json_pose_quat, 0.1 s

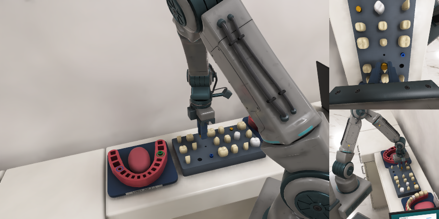R 415 -223 98, 1 0 -100, -76 65 -1, 16. Base. Camera 77 379 627, 54 -66 -52, -81 -58 -11
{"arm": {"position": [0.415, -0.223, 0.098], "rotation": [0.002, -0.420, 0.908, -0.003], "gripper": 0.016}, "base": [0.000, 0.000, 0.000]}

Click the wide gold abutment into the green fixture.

{"arm": {"position": [0.445, -0.191, 0.110], "rotation": [0.000, -0.472, 0.882, -0.004], "gripper": 0.000}}
